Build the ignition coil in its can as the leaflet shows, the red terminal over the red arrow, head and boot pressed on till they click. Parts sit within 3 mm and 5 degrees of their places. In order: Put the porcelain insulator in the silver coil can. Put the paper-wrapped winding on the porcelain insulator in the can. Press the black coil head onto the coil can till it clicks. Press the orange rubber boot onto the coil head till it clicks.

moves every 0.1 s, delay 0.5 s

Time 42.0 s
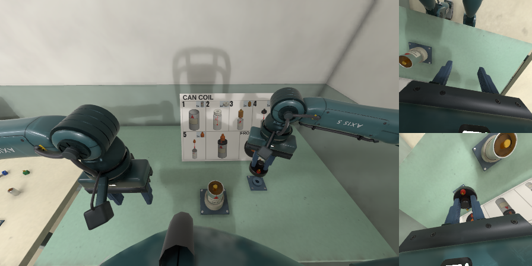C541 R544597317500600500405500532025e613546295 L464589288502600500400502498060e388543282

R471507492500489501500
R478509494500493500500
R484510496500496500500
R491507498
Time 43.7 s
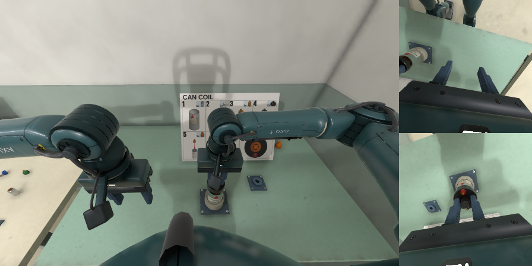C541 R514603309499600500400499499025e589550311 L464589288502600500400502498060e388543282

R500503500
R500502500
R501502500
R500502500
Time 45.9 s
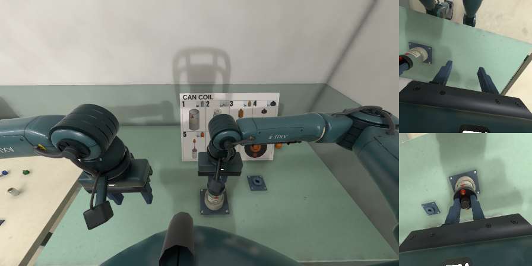C541 R514607309499600500400499499025e590552310 L464589288502600500400502498060e388543282

hold
hold
R500504501
R500506500
R500507500
R501506500
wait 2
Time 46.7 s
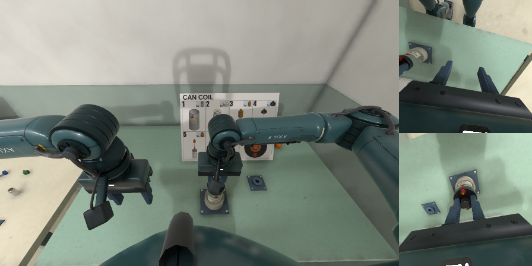C541 R514607309499600500400499499025e589552311 L464589288502600500400502498060e388543282

R500506500499500500500
hold
hold
R501505500
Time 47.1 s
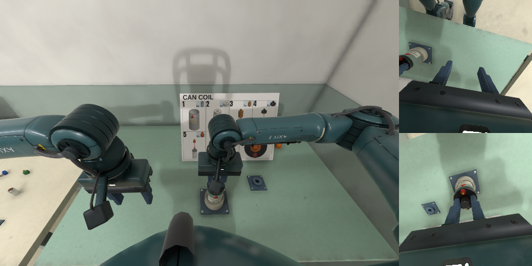C541 R514607309499600500400499499025e590552311 L464589288502600500400502498060e388543282

R501504500
hold
R500502500
hold
R500501500
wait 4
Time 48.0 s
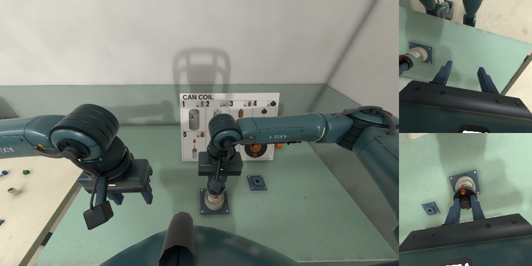C541 R514607309499600500400499499025e590552310 L464589288502600500400502498060e388543282

hold
R500500500
hold
R500499500
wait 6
R500500500500500500514
R500500500500500500512
hold
hold
hold
R500495500
R500490500
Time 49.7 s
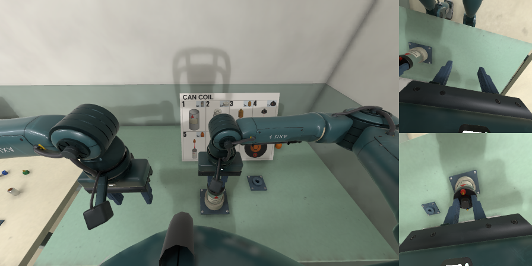C541 R514607309499600500400499499037e590552310 L464589288502600500400502498060e388543282

R500484500
R501481500
R505484501499504501500
R509491502498509503500
R512495504498512503500
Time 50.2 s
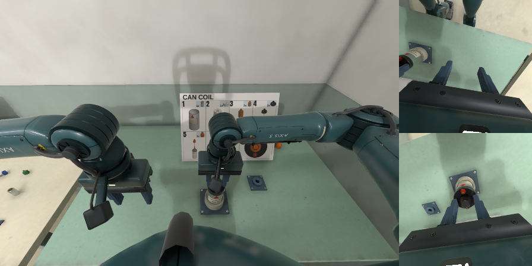C541 R514605309499600499400499499037e590551310 L464589288502600500400502498060e388543282

R514495504498513503500
R518496505498513504500
R521497507498514504503
R524500510498514504500
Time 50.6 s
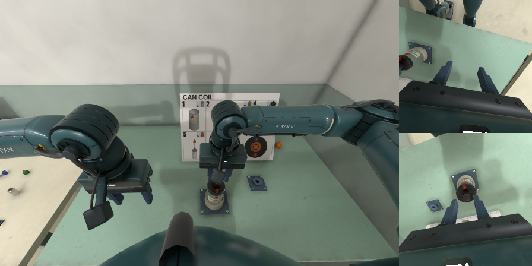C541 R515599309498600499400498503037e591549310 L464589288502600500400502498060e388543282

R525501511498514504500
R526502512497515504500
R526502511497516504500
R528503512497516504500
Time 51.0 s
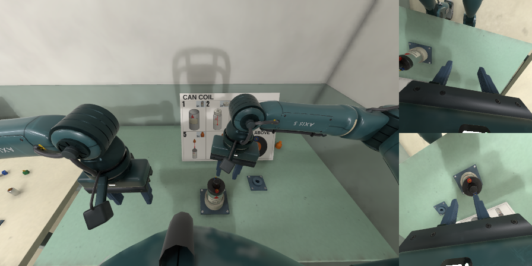C541 R522597311492600497403493522037e600548306 L464589288502600500400502498060e388543282

R530504511498516504500
R532505512498517504500
R532505513497517504500
R532505513497517504500
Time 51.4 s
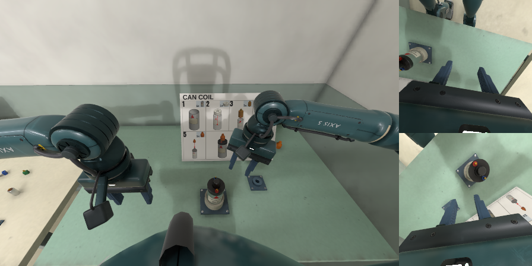C541 R534598316484599495412488546040e614549294 L464589288502600500400502498060e388543282

R533505514497517504503
R533504514497517505500
R534504515498518505500
R535504516498518504500
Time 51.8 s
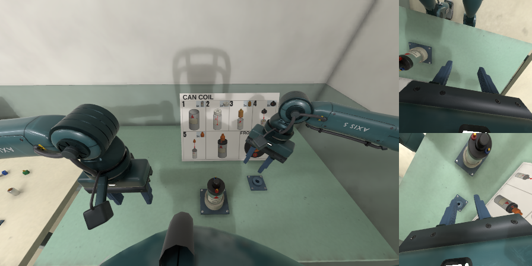C541 R546599321478597497424485564040e621549285 L464589288502600500400502498060e388543282

R535505517497517504500
R534505519497517504500
R533506520497517505500
R532507522498517505500
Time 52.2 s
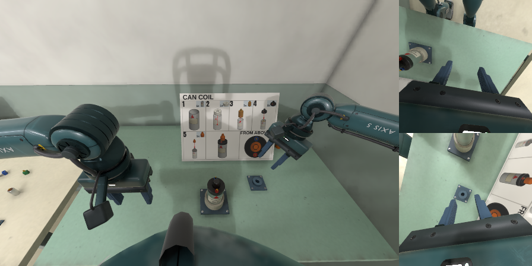C541 R560601327470596499444484581043e627548275 L464589288502600500400502498060e388543282

R530509524498517504500
R529511526497517504500
R528512528497517504503e496502510
R526511529498516504500
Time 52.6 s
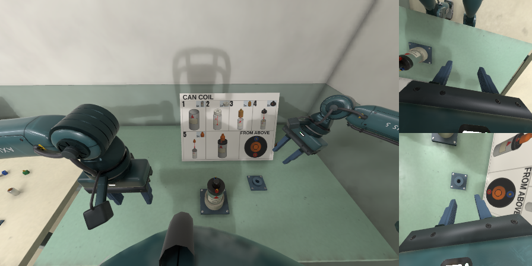C541 R577603335464593504471485594043e631547267 L464589288502600500400502498060e388543282

R523508530498516504500
R521508529498515504500
R519508528498515503500
R517509526498515503500
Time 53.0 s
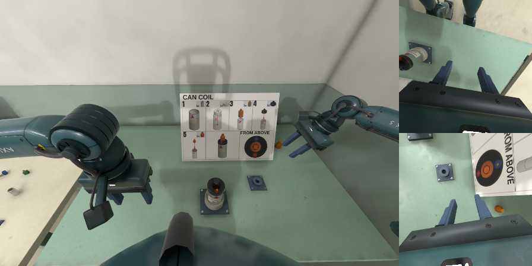C541 R588607345460591508493488599043e630548268 L464589288502600500400502498060e388543282

R515509525498514503500
R513510525498513503500
R510511524498513503500
R505513521499513503500
